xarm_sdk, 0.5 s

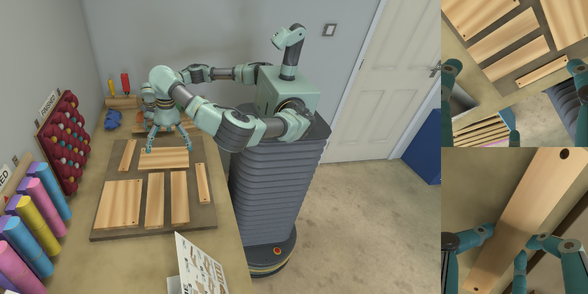R 618 -293 46, -1 -4 -100, 0 100 -4, 37, tips 0 -38 147, 12 17 142, -12 17 142. L 517 199 325, 0 0 -100, 0 -100 0, 142, tips 0 82 147, 71 -41 147, -71 -41 147. Base. Camera 484 946 900, -16 -76 -63, -99 16 6
right.set_servo_cartesian([618.4, -292.8, 46.3, -177.8, -0.5, 179.9])
right.set_gripper_position(222)
right.move_thumb(0.0, -37.8, 146.7)
right.move_index(12.1, 17.0, 141.6)
right.move_middle(-12.3, 17.0, 141.6)
left.set_servo_cartesian([517.5, 198.5, 324.8, -180.0, 0.1, 0.1])
left.set_gripper_position(850)
left.move_thumb(0.0, 82.0, 146.6)
left.move_index(71.1, -41.0, 146.5)
left.move_middle(-71.1, -41.0, 146.5)
base.move(0.0, 0.0, 0.0)

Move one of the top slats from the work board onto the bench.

right.set_servo_cartesian([619.3, -293.7, 16.1, -177.6, -0.2, 179.9])
right.set_gripper_position(132)
right.move_thumb(0.0, -10.1, 136.9)
right.move_index(2.6, 1.9, 133.9)
right.move_middle(-2.4, 1.0, 133.8)
left.set_servo_cartesian([517.1, 198.6, 324.9, -179.9, 0.1, 0.0])
base.move(0.1, -0.1, 0.0)
